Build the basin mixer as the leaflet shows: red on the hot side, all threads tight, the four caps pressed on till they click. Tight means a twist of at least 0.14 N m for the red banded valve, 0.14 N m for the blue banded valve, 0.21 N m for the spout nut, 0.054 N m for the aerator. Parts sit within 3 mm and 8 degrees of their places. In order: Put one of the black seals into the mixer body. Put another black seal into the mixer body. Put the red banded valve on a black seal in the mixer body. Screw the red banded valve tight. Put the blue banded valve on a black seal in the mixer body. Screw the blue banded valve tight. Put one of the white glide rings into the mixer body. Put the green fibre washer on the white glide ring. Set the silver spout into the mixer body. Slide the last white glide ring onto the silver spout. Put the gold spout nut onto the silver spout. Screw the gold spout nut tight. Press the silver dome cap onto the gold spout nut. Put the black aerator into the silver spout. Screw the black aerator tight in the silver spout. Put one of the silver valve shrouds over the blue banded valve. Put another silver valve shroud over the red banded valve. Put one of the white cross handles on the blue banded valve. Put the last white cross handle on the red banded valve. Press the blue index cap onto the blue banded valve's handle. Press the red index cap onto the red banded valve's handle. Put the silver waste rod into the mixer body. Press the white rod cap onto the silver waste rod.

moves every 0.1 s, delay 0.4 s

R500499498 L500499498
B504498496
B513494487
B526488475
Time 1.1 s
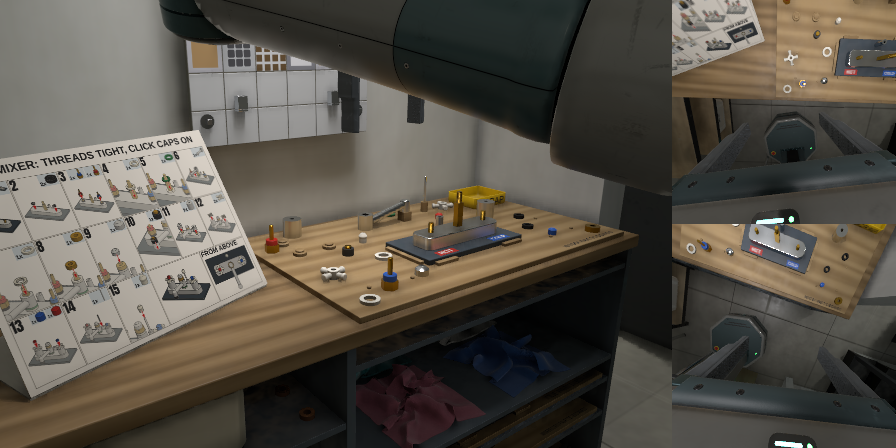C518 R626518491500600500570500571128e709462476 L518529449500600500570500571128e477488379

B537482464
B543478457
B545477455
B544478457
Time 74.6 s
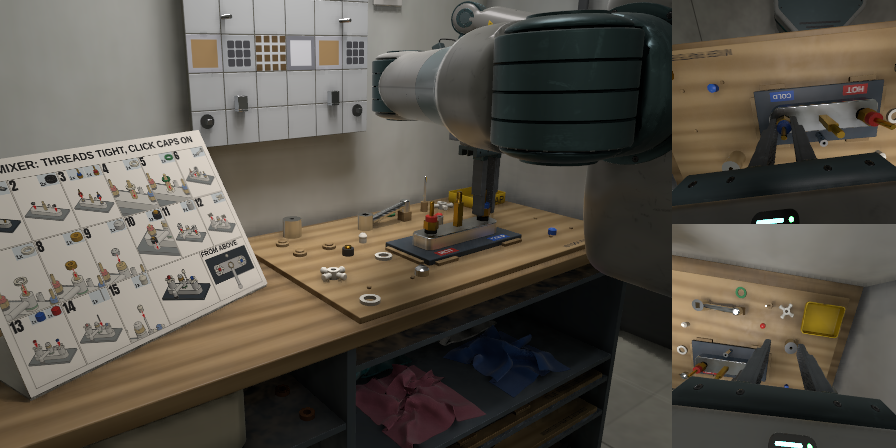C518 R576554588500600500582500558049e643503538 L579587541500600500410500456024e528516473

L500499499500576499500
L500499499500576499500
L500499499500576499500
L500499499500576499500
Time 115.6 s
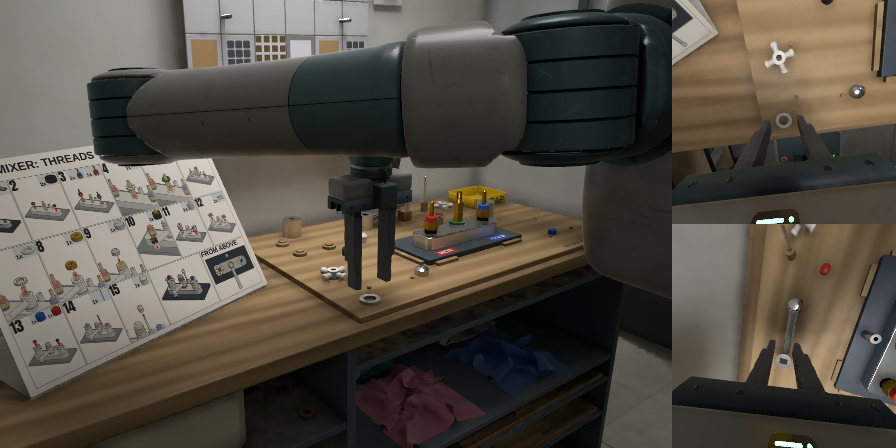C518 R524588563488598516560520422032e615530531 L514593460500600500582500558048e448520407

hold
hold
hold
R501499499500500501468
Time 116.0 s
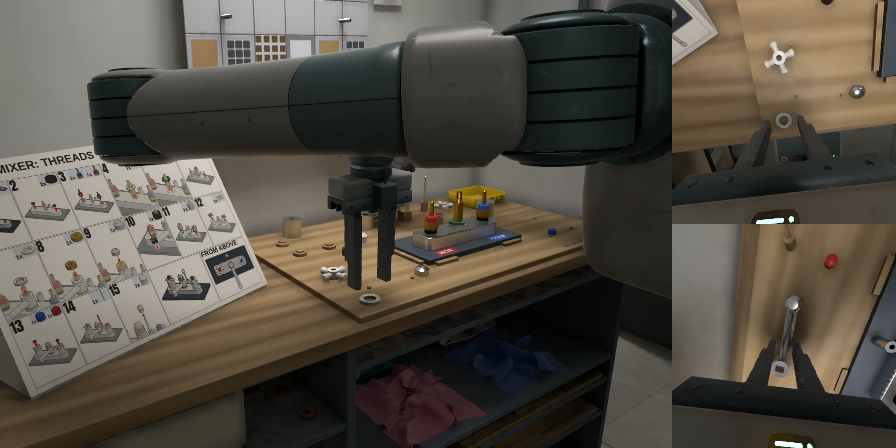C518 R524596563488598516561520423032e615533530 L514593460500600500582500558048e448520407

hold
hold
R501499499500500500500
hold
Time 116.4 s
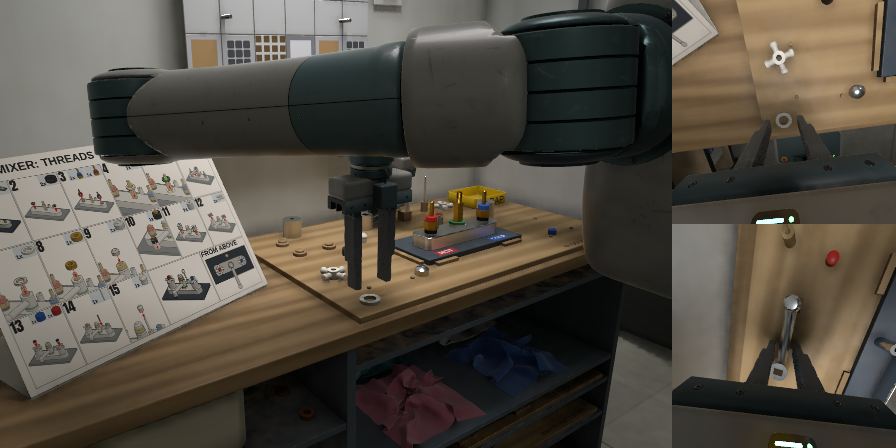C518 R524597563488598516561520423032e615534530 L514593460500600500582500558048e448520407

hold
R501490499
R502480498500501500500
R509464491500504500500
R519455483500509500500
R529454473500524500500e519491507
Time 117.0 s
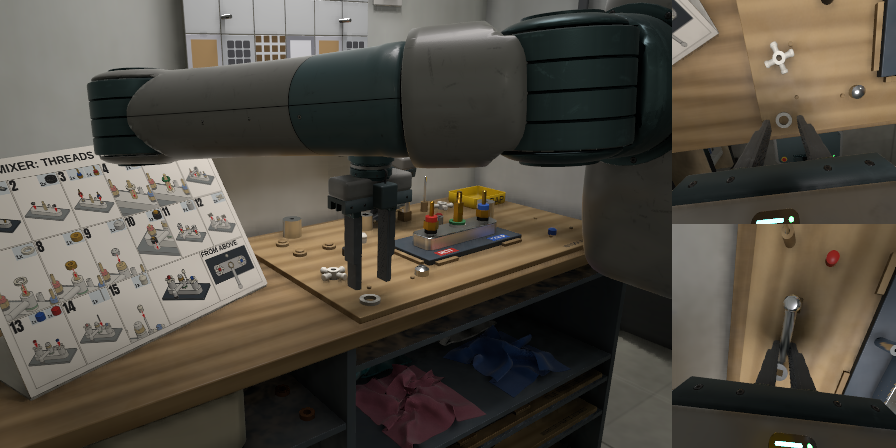C518 R524597563488598516561520423017e615534530 L514593460500600500582500558048e448520407

R538459467500540500500e518498505
R545465460500551500500
R550470456500555500500
R553472453500555500500e518495505
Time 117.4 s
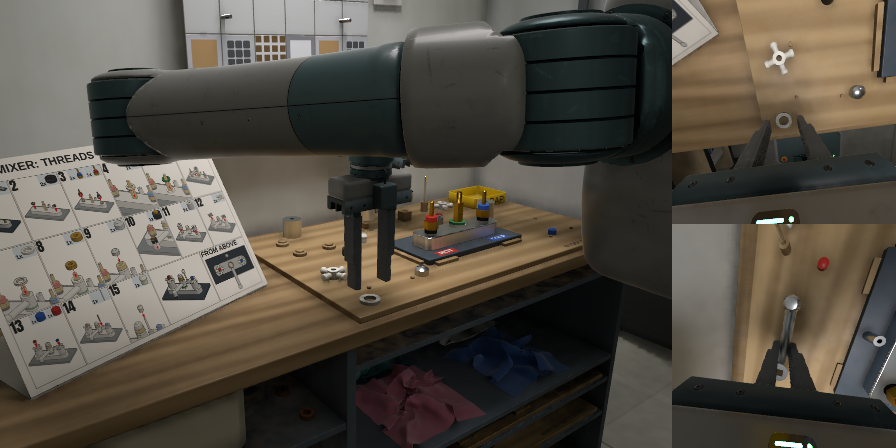C518 R527587560489598517556520420017e620529533 L514593460500600500582500558048e448520407

R554473452499555499500e519480507
R554473451499555499500e521461509
R554473451499555499500e524447509
R551477453499552499500e525441507 Le501499502
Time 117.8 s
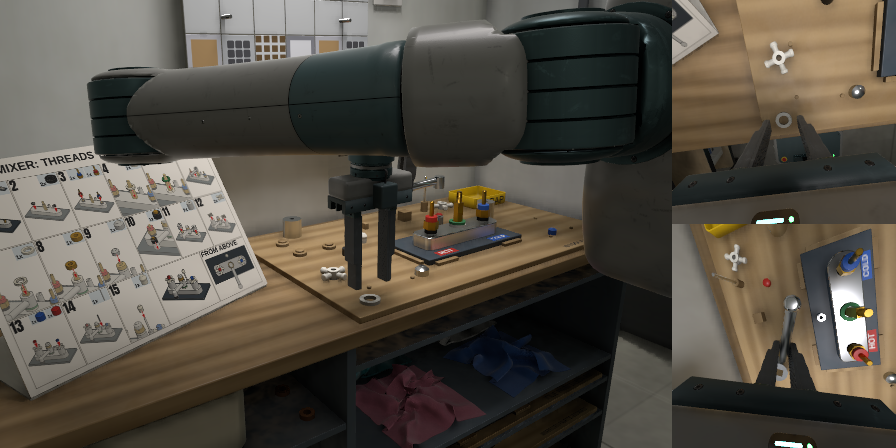C518 R541576548498598521508521402017e626530534 L514593460500600500582500558048e448520407

R545483458499548499500e522443504
R535493468499536499500e519456502
R524501479499522499500e512470500
R513504488
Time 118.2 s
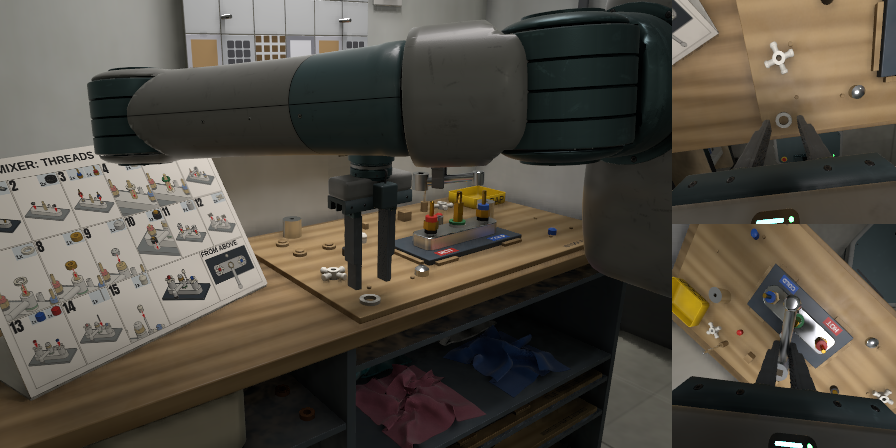C518 R556569535508598519458521412017e632521537 L514593460500600500582500558048e448520407

R507503494
R503500497
hold
hold
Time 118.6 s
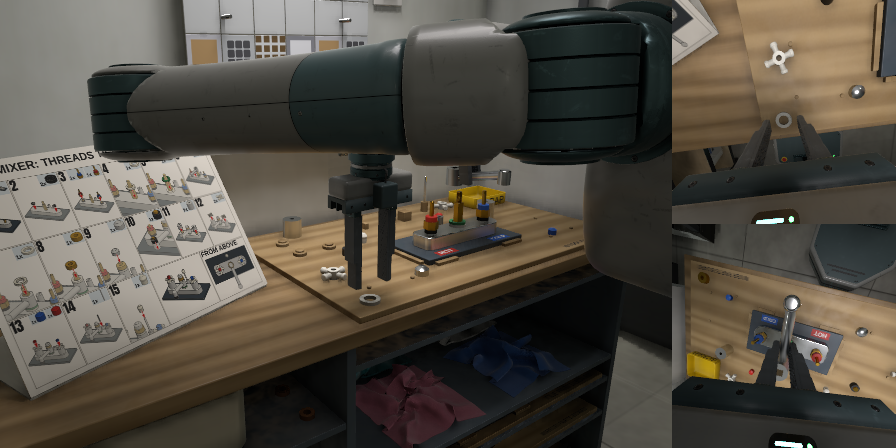C518 R568566524516598514425521437017e639505538 L514592460500600500582500558048e448520407

hold
hold
hold
hold
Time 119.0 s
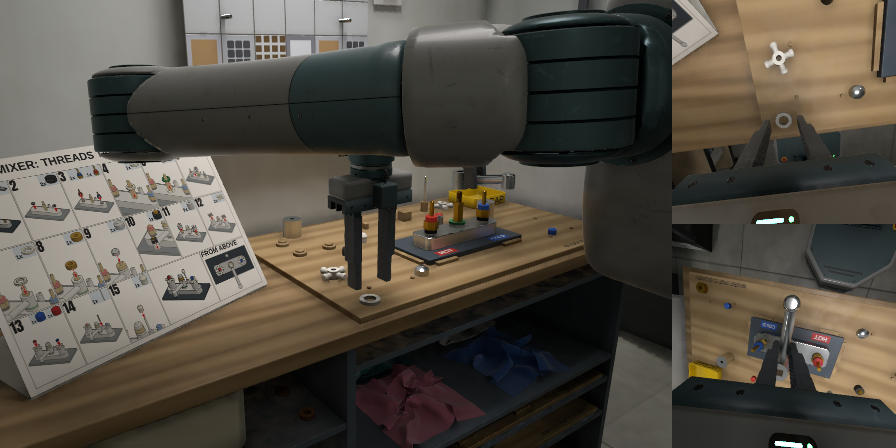C518 R569567522516598512423521440017e639504538 L514593461500600500582500558048e448520407

R501500499
R501502499e500498500
R501504498e501494500
R501505499e501493500
R501506499500501500500e501494500
R500506499e500497500
R500506499
R500506499
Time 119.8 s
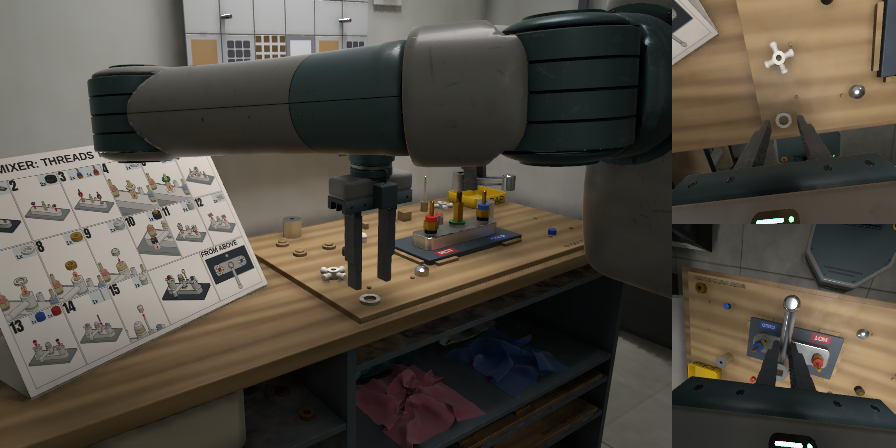C518 R569568522516598512423521440017e640503538 L514593460500600500582500558048e448520407

R500506499
R501506499
R501506499
R501506499
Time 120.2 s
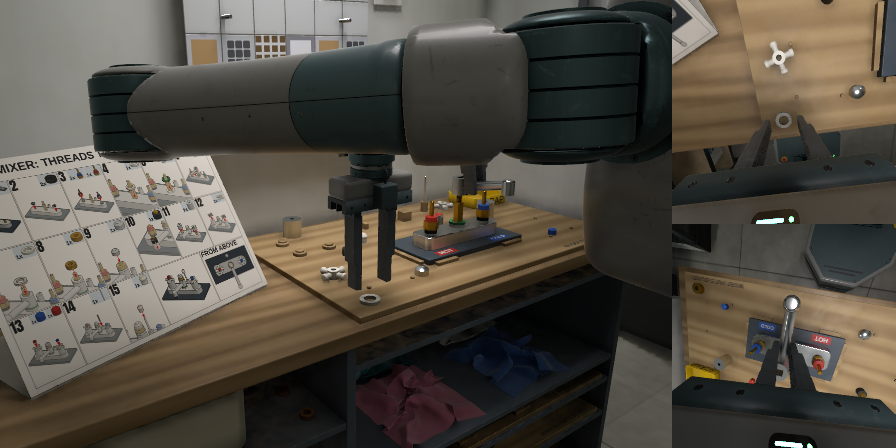C518 R569571522517598512422520441017e639502537 L514593460500600500582500558048e448520407

R501505499
R501504499
R501504499
R501504499
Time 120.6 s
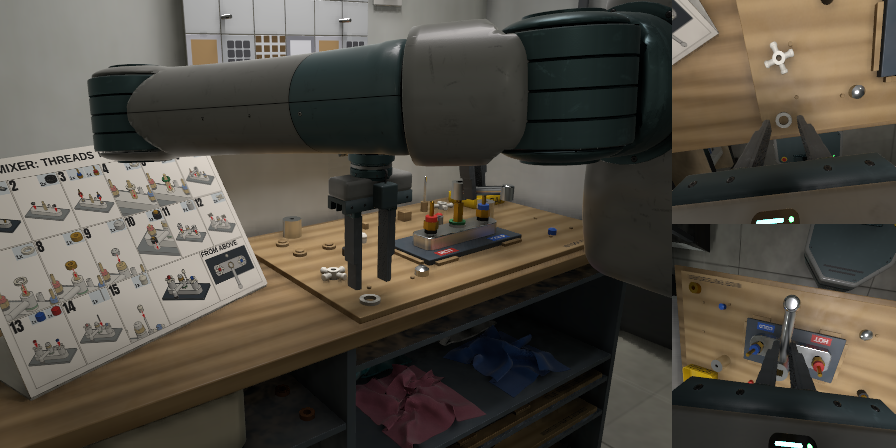C518 R569573522517598512422520441017e639503538 L514593460500600500582500558048e448520407

R501505499
R501506499
R501506499
R501506499
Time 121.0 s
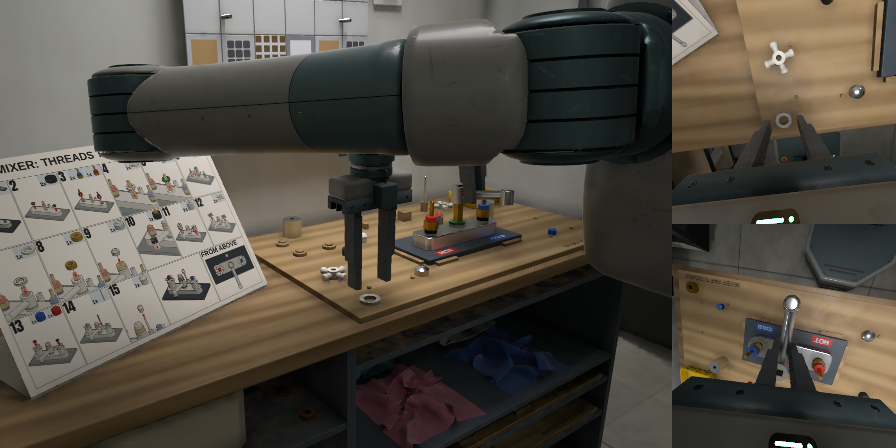C518 R569575522517598512422521441017e639504538 L514593460500600500582500558048e448520407

R501506499
R501506499
R501507499
R501507499
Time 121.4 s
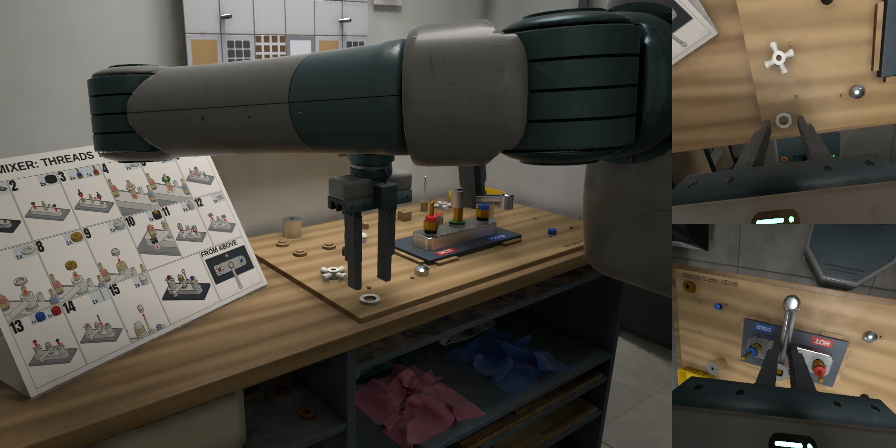C518 R569577522516598512422520440017e639505538 L514593460500600500582500558048e448520407

R501506499
R501506499
R501506499
R501506499
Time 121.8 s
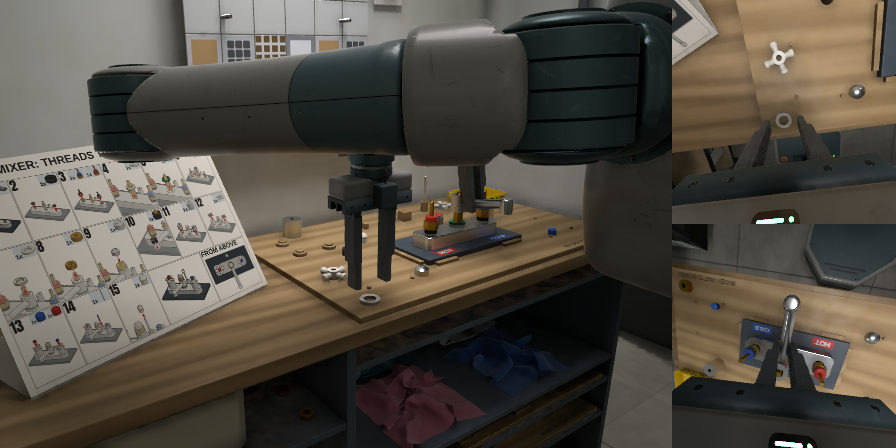C518 R569580522516598512422520440017e639507538 L514593460500600500582500558048e448520407

R501507499
R501506499
R501505499
hold
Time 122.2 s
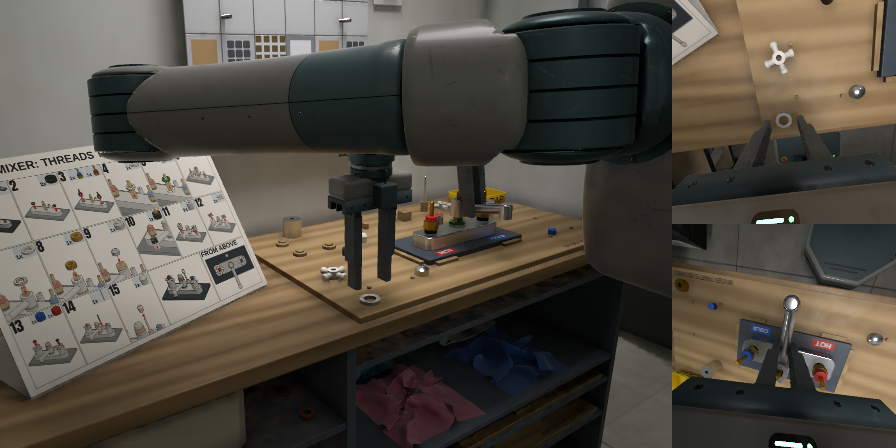C518 R569582522516598512422520441017e639509538 L514593460500600500582500558048e448520407

hold
hold
R501500499500500500515
hold
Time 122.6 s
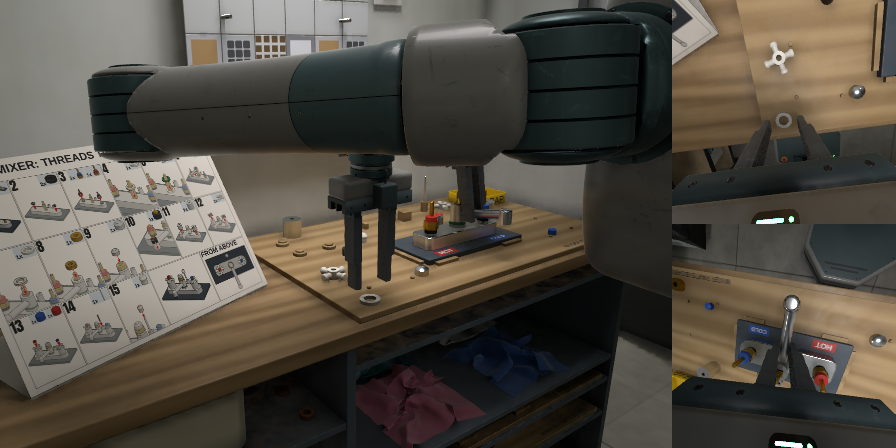C518 R569585522516598512422520440017e639510538 L514593460500600500582500558048e448520407

hold
hold
hold
hold
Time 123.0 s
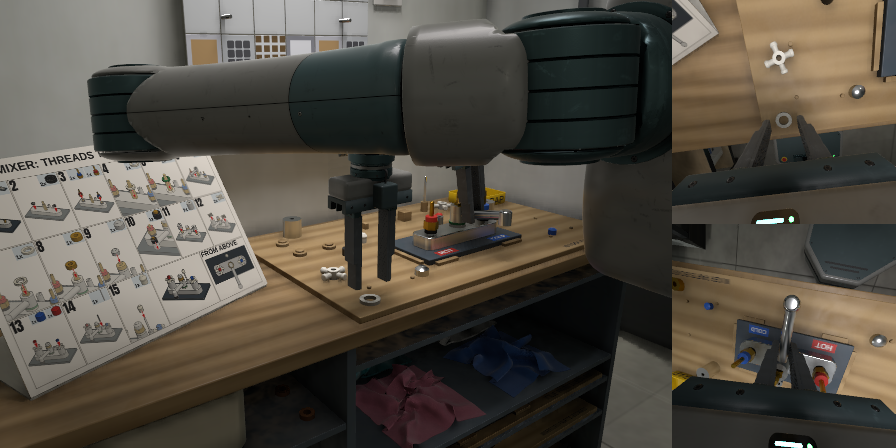C518 R569585522516598512422521441032e639510538 L514593460500600500582500558048e448520407

R501491499 L501504499
R502482500 L501509498
R509468503 L501515498
R518458506499499500500 L501518498
R531458512499493501500 L501517498
R542465517498484502500e553481498 L501513498
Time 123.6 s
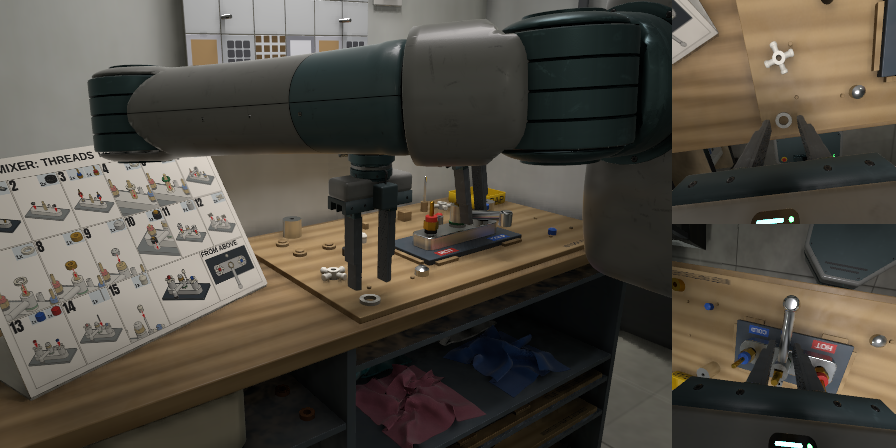C518 R569584522516598512422520441032e639510538 L514593460500600500582500558048e448520407

R551477521497471502500 L501507499
R556487523496460503513
R559496524495455503500
R561502524495455503500 L501500499
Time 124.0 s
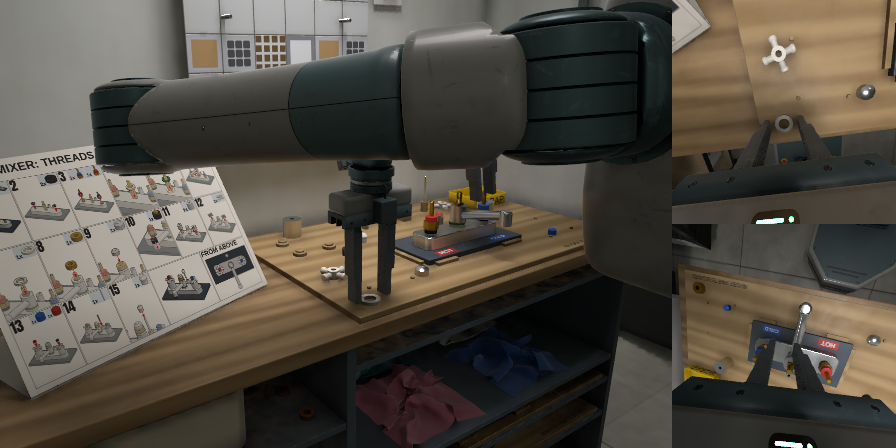C518 R575572525515598512425520437032e645504538 L514599460500600500582500558048e448523407

R562507524495457502500
R562510524495460501500
R562512524495461500500e568509471
R562513523496462499500
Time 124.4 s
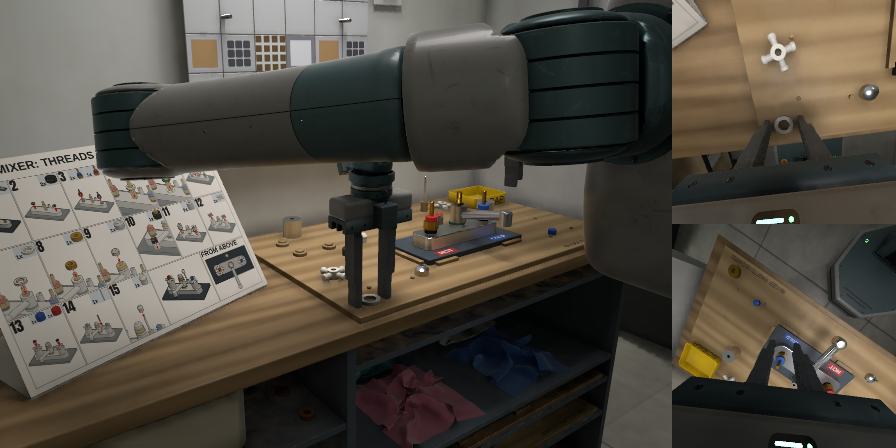C518 R595568534505599512462513409032e676503534 L514600460500600500582500558048e448525407

R562515523496460499500
R561518522495458499500
R558524521495459498500
R554529519496463498500
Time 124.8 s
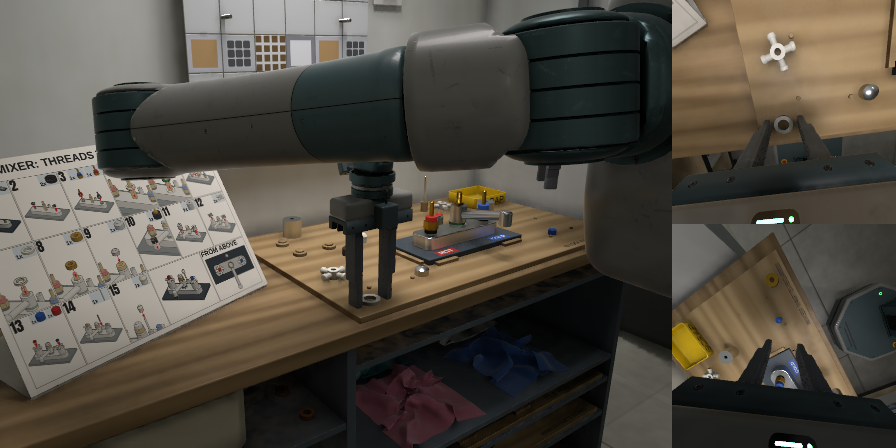C518 R615572542500600507504507400045e699507526 L514600460500600500582500558048e448525407

R545535515497474498500
R534538512
R521534507
R511526503 L500500499500500500460
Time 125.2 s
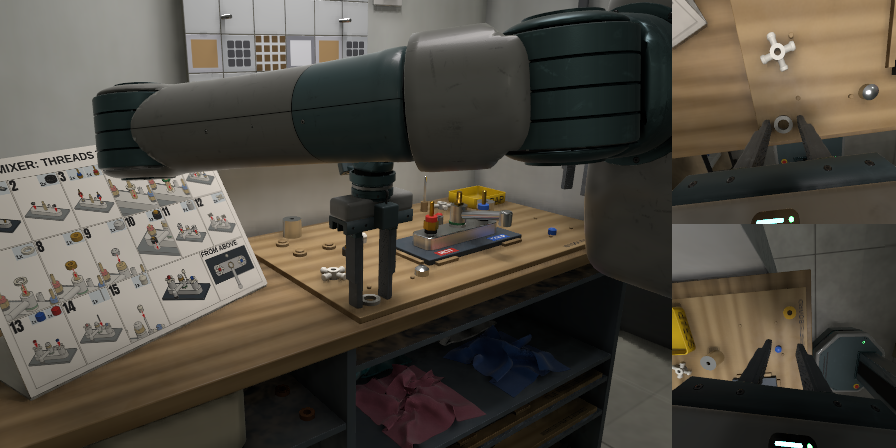C518 R631578548499600502542502409045e711509518 L514600460500600500582500558048e448525407

R505515501 L500500499500500500460
R502507500 L500500499500500500469
hold
hold
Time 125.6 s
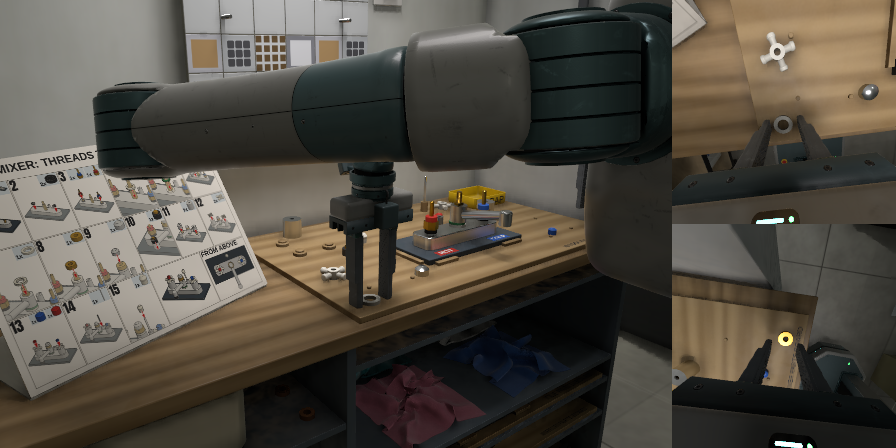C518 R642591552500600499557500418045e717514513 L514600460500600500582500558031e448525407

hold
hold
hold
hold
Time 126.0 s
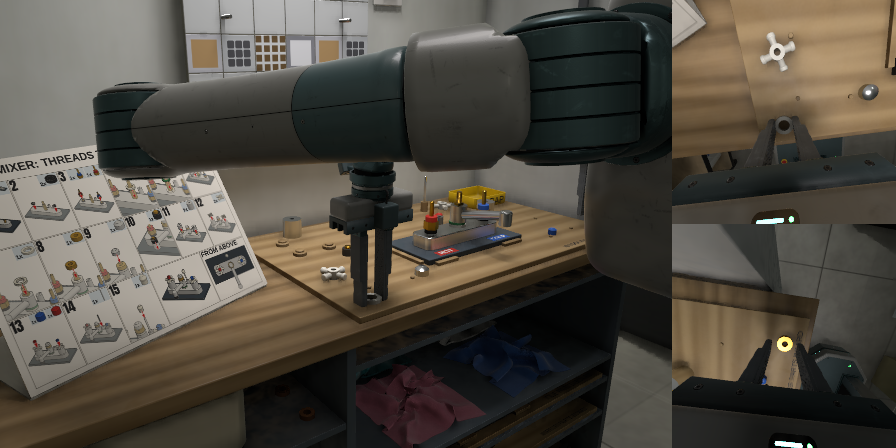C518 R643593553500600500557500418045e717514513 L514600460500600500582500558031e448525407

R498498498
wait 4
L500492500
L502483502
L509471513
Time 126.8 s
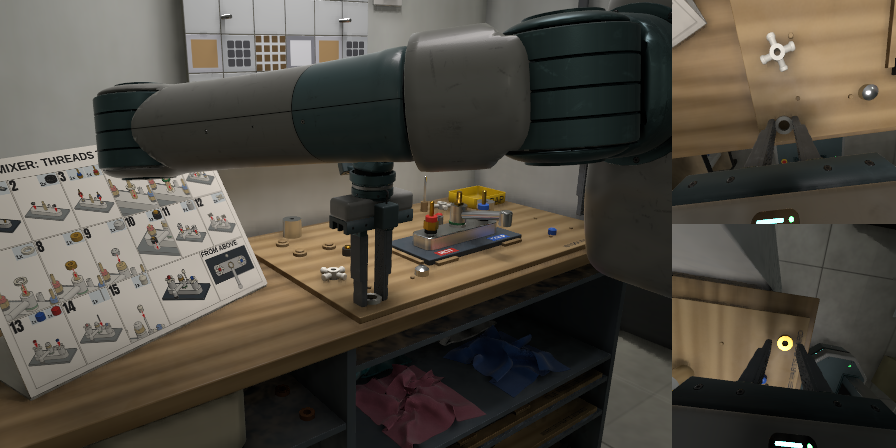C518 R642593552500600500557500418045e717514513 L514600460500600500582500558031e449525407

L518463525
L527463538
L534467547
L537473551
L539476554
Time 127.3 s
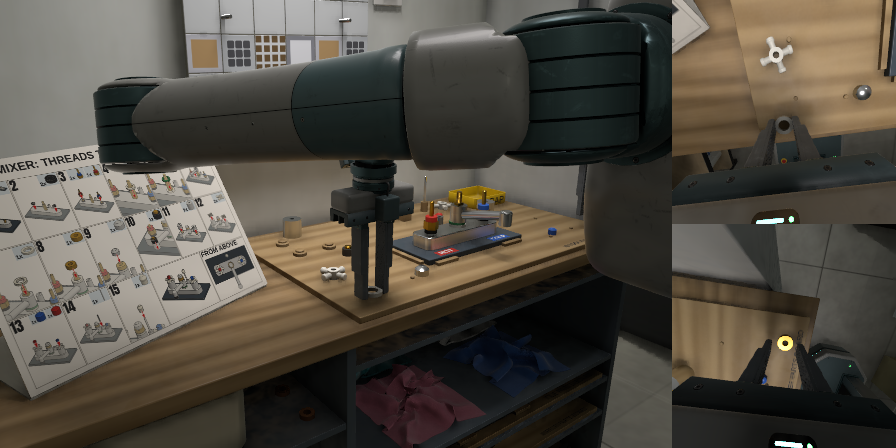C518 R642593552500600500557500418045e717514513 L515596461500600500582500558031e449523409

L540478554
L540479555
L540479556
L540479556e547487547
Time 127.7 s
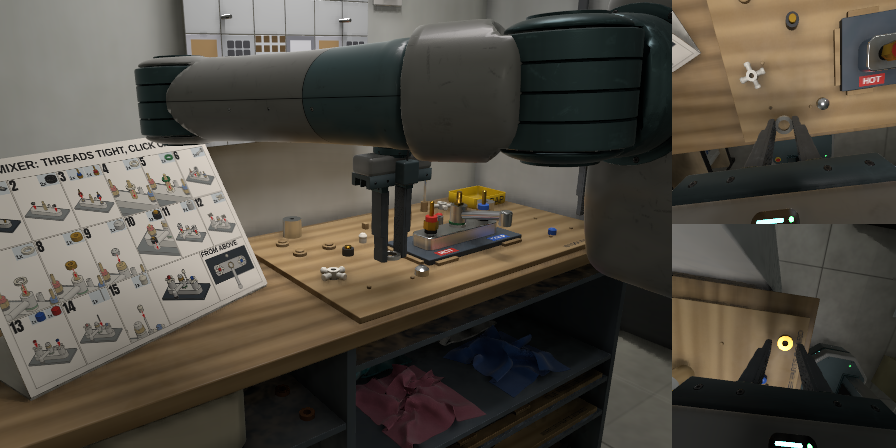C518 R642593553500600500557500418045e717514513 L526585477500600499582501558031e460516429

L540480555e548485542
L540479555
L540480555
L540480555
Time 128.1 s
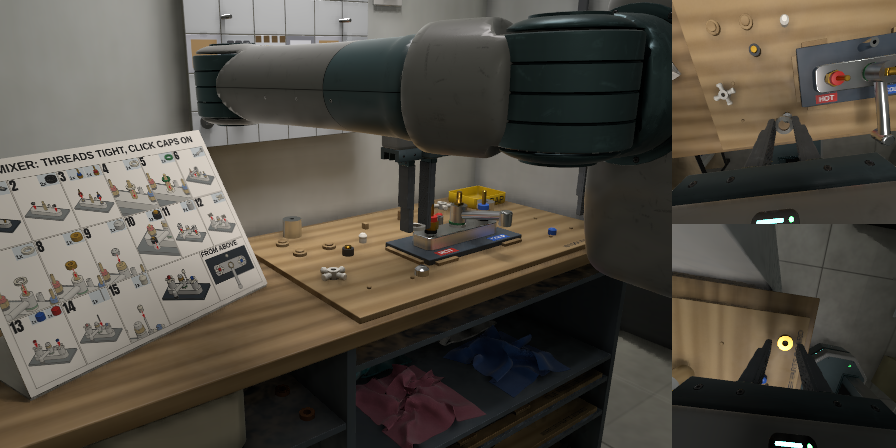C518 R642593553500600500557500418045e717514513 L539578496500600499582501558031e474512445

L538483553
L534487548
L525496535
L515503521
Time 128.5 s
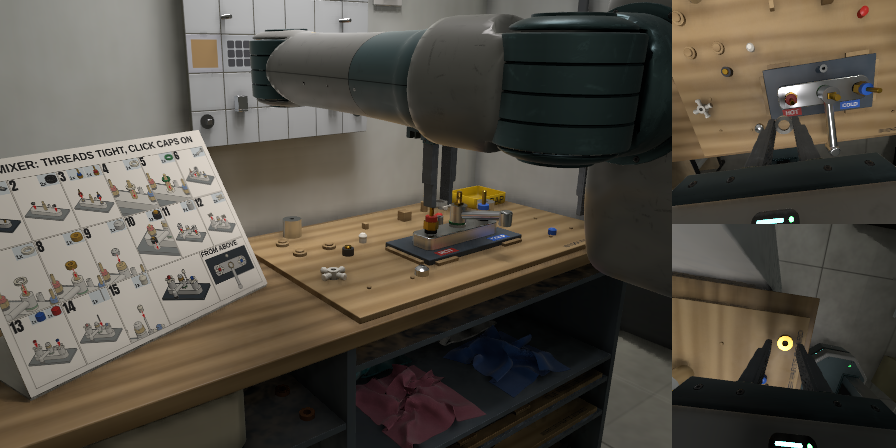C518 R642593553500600500557500418045e717514513 L552572514500600499582501558031e491507458

L506505510
hold
hold
hold
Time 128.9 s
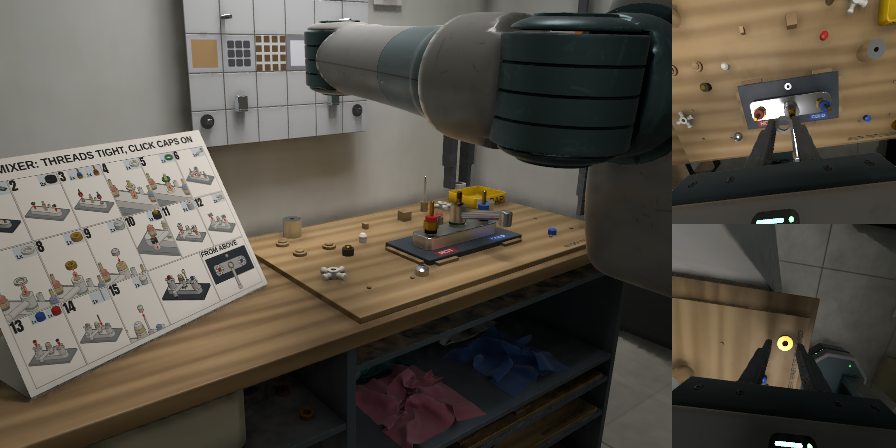C518 R643593553500600500557500418045e717514514 L562569528500600499582501558031e506506466

hold
hold
hold
hold
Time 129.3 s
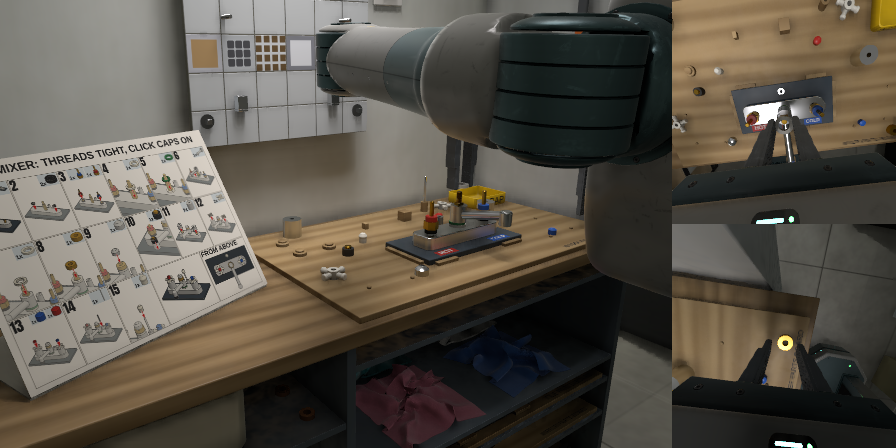C518 R642593552500600500557500418045e717514514 L563570530500600500582500558031e506506466

hold
hold
hold
L499499497
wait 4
R500503499 L499502499
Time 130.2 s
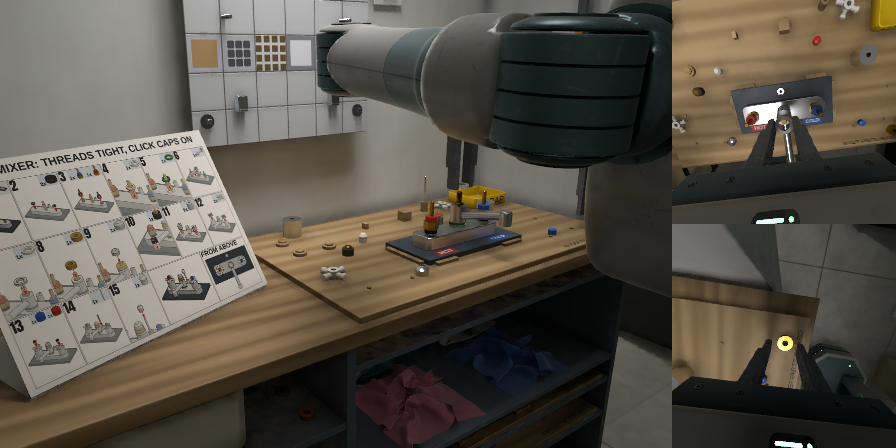C518 R642593553500600500557500418045e717514514 L563570530500600500582500558031e506506466

R501508498 L499504499
R501513498 L499507499
R501516498 L499510498
R501515498 L499514498
R501512498 L499516498
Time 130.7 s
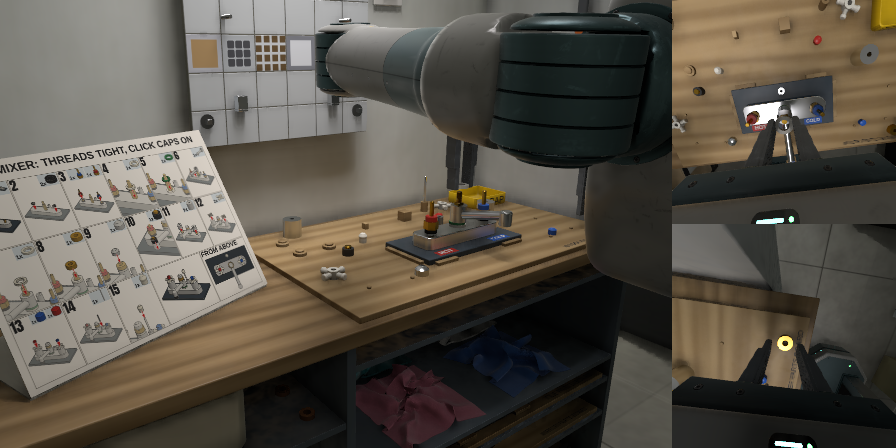C518 R642593553500600500557500418045e717514514 L563570530500600500582500558031e506506466

R500507498 L499516499
L500514499
L500511498
L500508498
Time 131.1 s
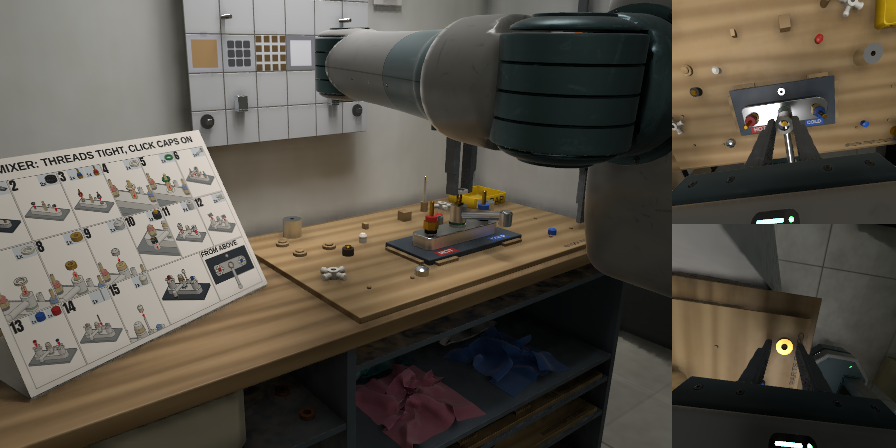C518 R643598552500600500557500418045e717516514 L563574530500600500582500558031e506509466

L500506498
hold
L500504498
L500502498
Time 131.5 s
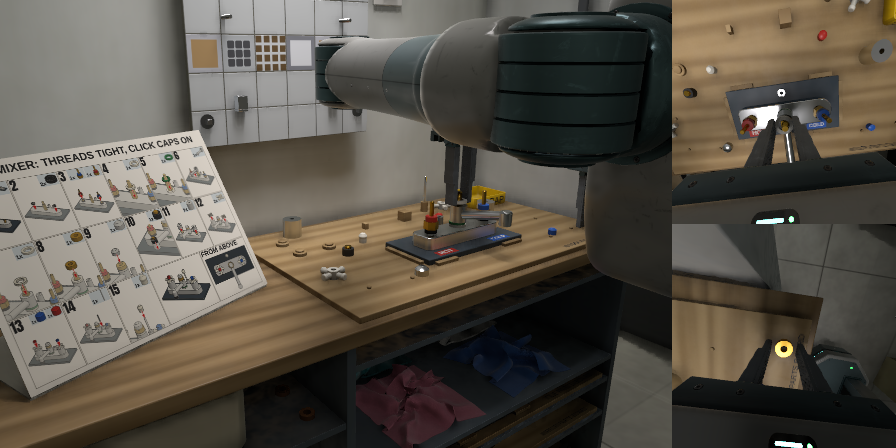C518 R643600552500600500557500418045e717516514 L563578530500600500582500558031e506511466

hold
hold
hold
hold
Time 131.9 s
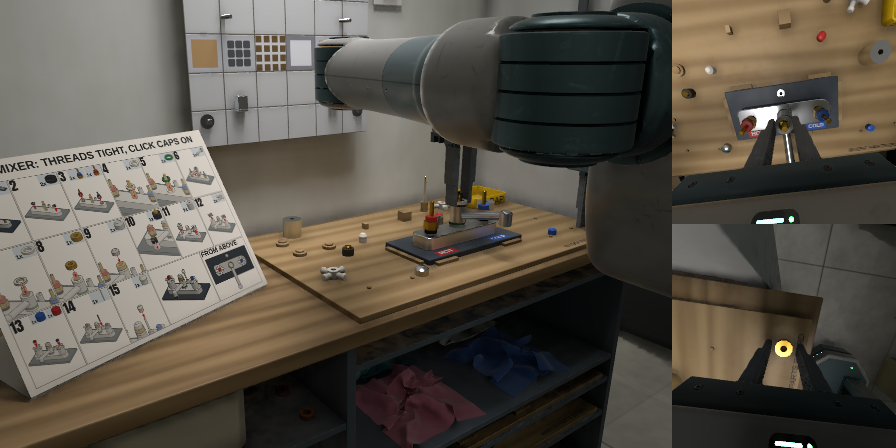C518 R643600552500600500557500418045e717516514 L563578530500600501582499558031e506511466

hold
R500498499 L499501497
L499502498
hold
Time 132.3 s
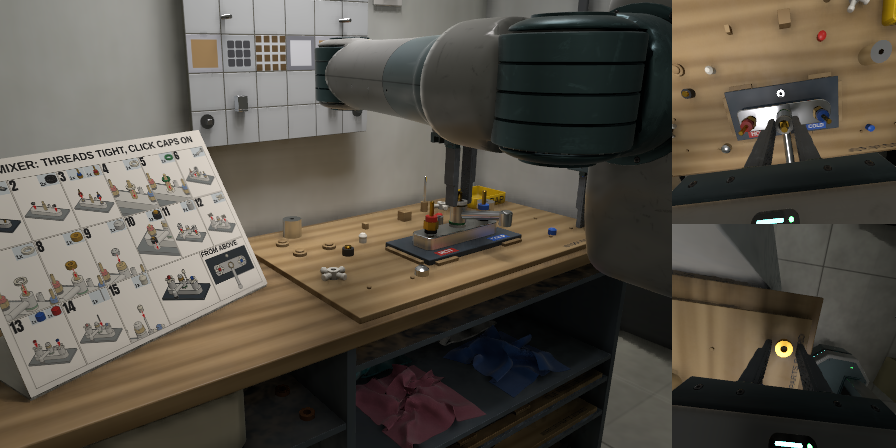C518 R643600552500600500557500418045e717516514 L563579530500600500582500558031e506512466

L499503498
hold
L499504498
hold
L500503498
hold
L499503498
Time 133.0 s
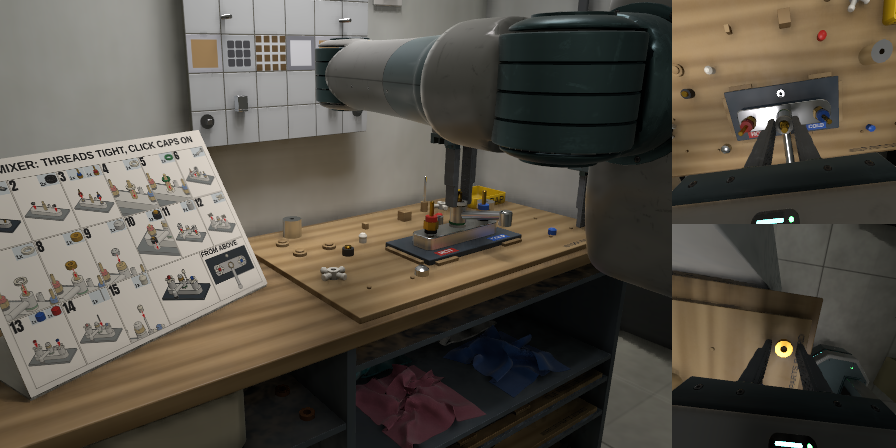C518 R643600552500600500557500418045e717516514 L563579530500600501582500558031e506512466

hold
L499502499
L500502498
L501502497
L500502497
L499502497
L498502497
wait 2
L498502498
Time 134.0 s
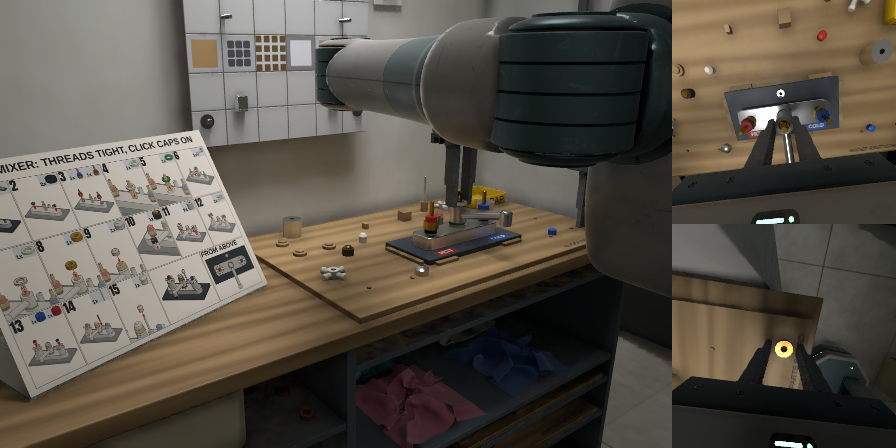C518 R643600552500600500557500418045e717516514 L563579530500600500582500558031e506512466

L498502499
hold
L498503499
L499503500
L499502500
L500502500
L500502499
